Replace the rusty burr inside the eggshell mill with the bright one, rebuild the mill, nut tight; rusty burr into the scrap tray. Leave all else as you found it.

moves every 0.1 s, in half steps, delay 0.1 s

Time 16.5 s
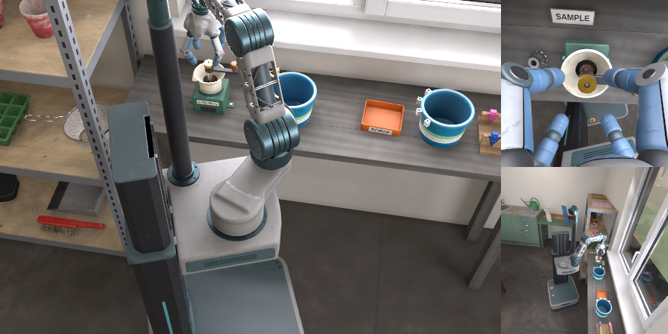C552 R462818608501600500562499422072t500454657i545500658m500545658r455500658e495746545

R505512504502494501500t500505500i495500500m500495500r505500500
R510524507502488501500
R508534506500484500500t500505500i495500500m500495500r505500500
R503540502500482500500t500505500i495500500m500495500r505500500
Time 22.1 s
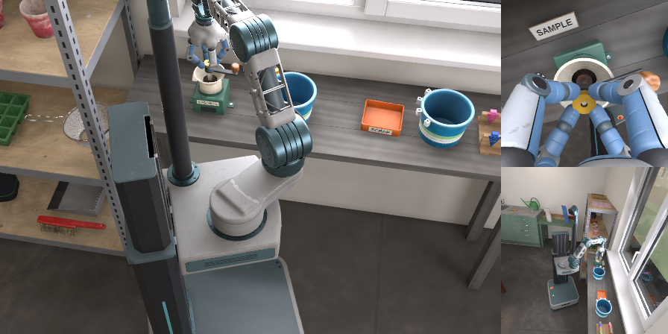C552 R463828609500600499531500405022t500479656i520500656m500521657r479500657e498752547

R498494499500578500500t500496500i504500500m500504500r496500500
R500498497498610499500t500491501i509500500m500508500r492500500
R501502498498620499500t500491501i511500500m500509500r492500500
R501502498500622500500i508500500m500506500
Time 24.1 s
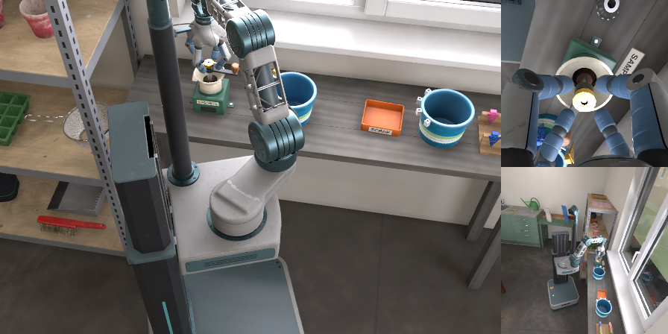C552 R463828609500600500548500588045t500468658i533500658m500532657r468500657e496749547

R500498500499620502500
R500498500499620502500t500513500i488500500m500489501r511500501
R500500500500622500500
R498500499500592500500t500512499i487500500m500488500r512500500
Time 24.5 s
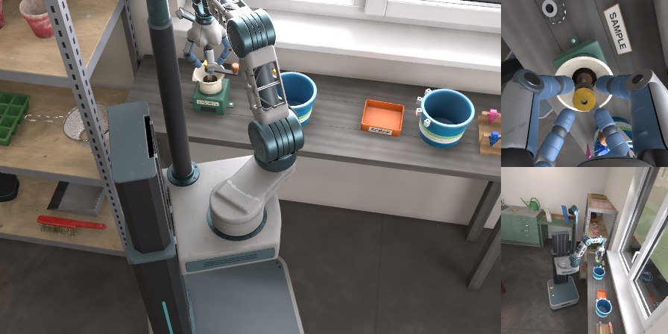C552 R463827609500600500600500507040t500471658i530500658m500530658r470500657e497748547

R500500500500542500500t500501499i494500499r506500499
R503500500500480500500t500503499i497500499m500497499r502500499
R503500500500424500500t500516492i479500488m500478488r521500489
R500500500500390500500t500529483i461500473m500461473r538500474
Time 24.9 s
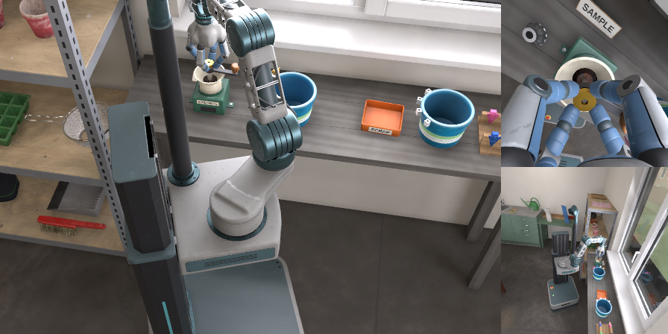C552 R463827609500600500596500474026t500477658i523500659m500523659r478500658e496747547

R500500500500380500500t500536474i452500459m500451459r548500459
R500498500500378500500t500535476i453500461m500452460r547500461
R502498501500378500500i453500461
R502498501502378501500
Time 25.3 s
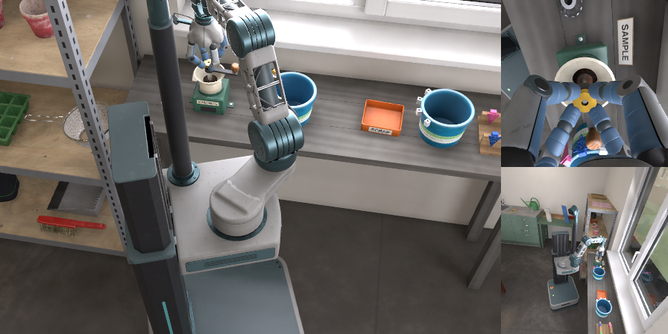C552 R463828609500600500584500554021t500480657i520500657m500521658r480500657e496748547

R502498501502380501500
R502498501500380500500
R502498501500378500500
R500498500500378500500
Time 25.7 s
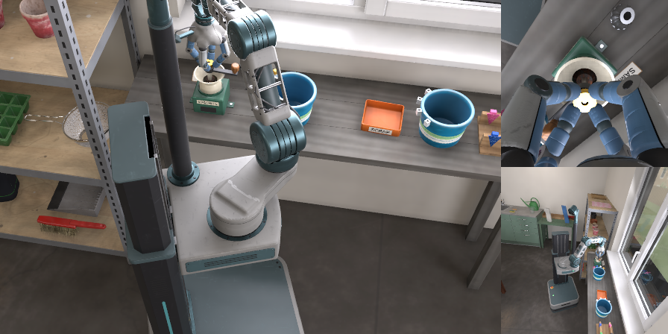C552 R463828609500600500510500599021t500480657i521500657m500521658r480500657e497749547

R500498500500378500500
R500498500500380500500
R500498500501380498500
R500498500501378498500
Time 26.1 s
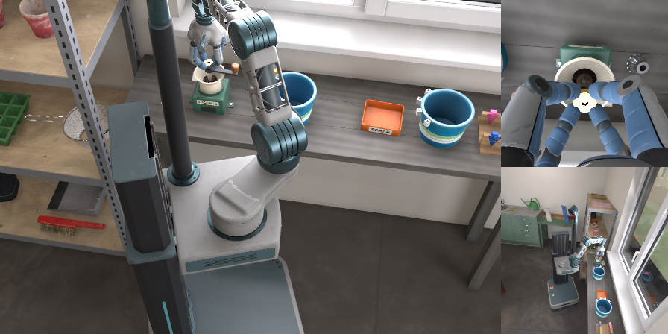C552 R463828609499600500429500570021t500480657i521500657m500521658r480500657e498749547

R500498500500378500500e503510502
R500498500500378500500
R500498500501378498500
R500498500501380498500
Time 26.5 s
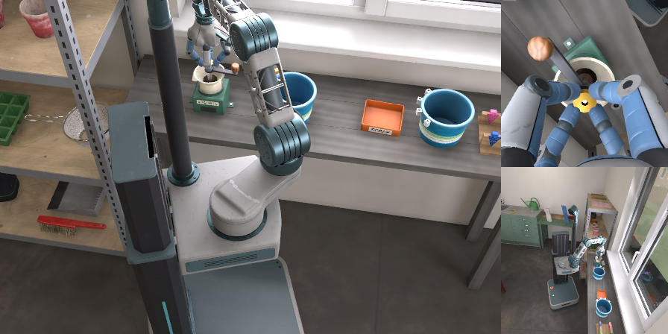C552 R463828609499600500401499488021t500480657i520500657m500521658r480500657e498751547

R500498500500380500500
R500498500500378500500
R501498498501378498500
R501498498503380500500
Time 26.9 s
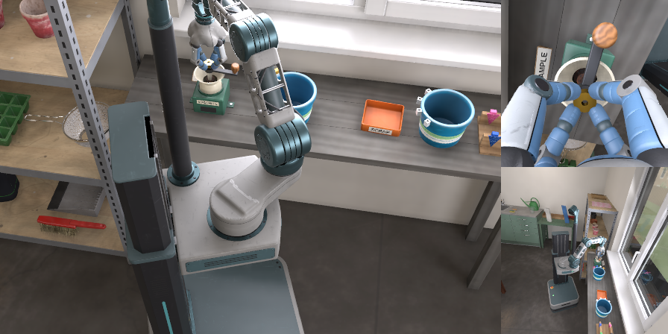C552 R463827609500600499447499415021t500480657i520500657m500521658r480500657e498751547

R501498498502380501500
R501498498500406500500
R501498498500452500500
hold
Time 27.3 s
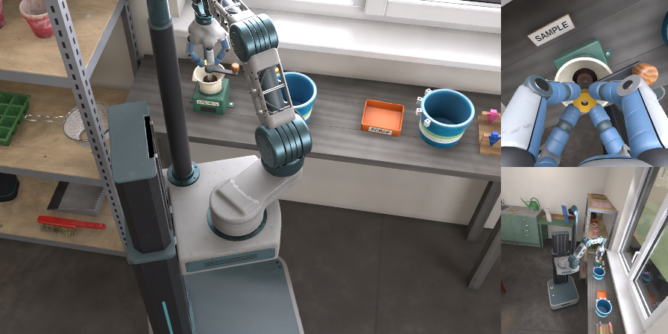C552 R463827609500600500525500403021t500480657i520500657m500521658r480500657e498752547

hold
R501498498500504500500t500526484i462499473m500461472r538499473
R501500498500514500500t500509496i486500493m500485493r514500493
R501500498500554500500t500499500i501500500m500501500r499500500
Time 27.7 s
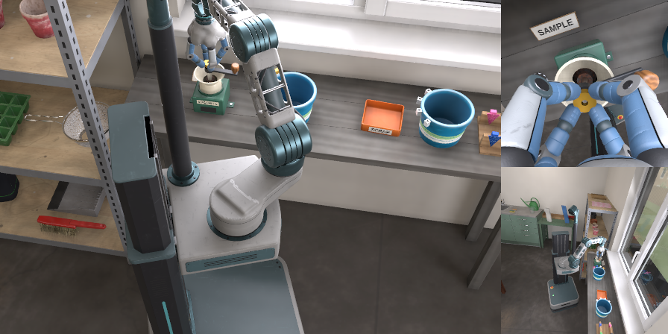C552 R463827609500600500530500405022t500480657i521500657m500521658r480500657e498752547

R501500498500598500500t500497500i503500500m500503500r497500500
R501500498500618500500t500496500i505500500m500505500r496500500
R500500500500622500500t500489499i511500499m500511499r489500499
R500500500500622500500t500489500i509500500m500509500r489500500e500502500
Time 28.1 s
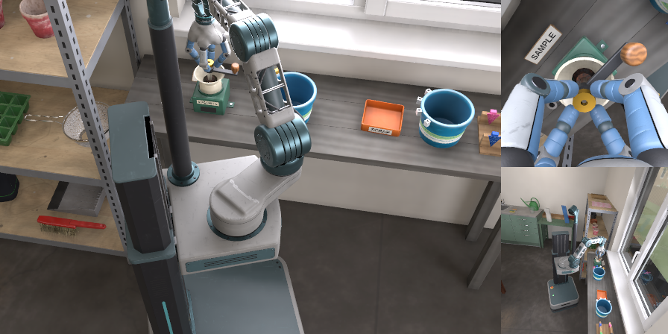C552 R463827609500600500482500402028t500477657i523500658m500524658r476500658e498751547

R500500500500620500500t500494500r493500500
R501500498500620500500m500501500r499500500
R500500500500622500500t500501500
R500500500499622502500
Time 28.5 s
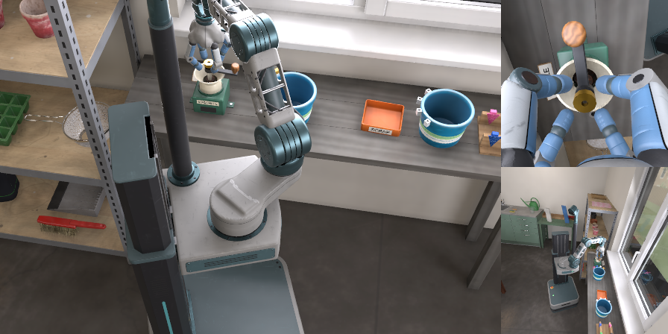C552 R463827609500600501408500462047t500467657i532500657m500533658r466500657e498751546

R500498500499620502500
R500500500499620502500
R500500500498620499500
R500500500500622500500
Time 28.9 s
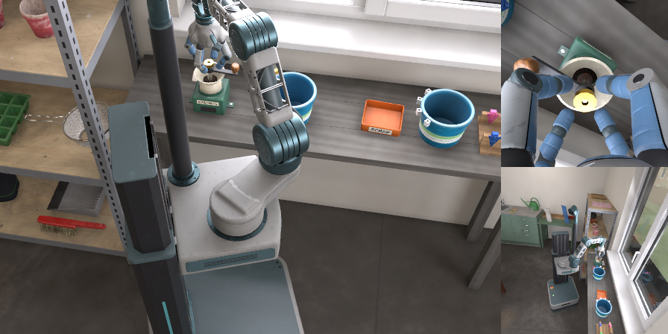C552 R463827609500600500412499548046t500467657i533500657m500532658r467500657e498750546

R500500500500622500500
R500500500499620502500
R500500500499620502500
R500500500500620500500e501500498
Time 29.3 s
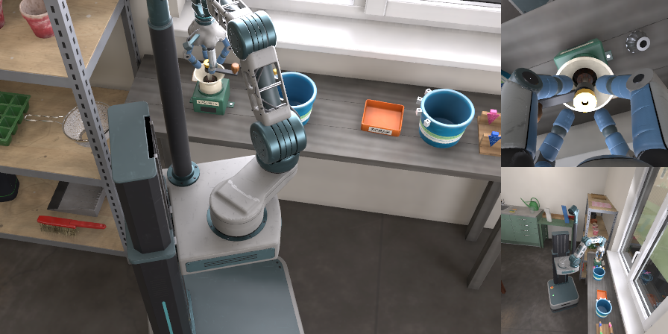C552 R463828609500600500483500599046t500467657i533500657m500532658r467500657e497749547

R501498498500620500500
R501498498500622500500
R500500500500622500500
R500500500500620500500
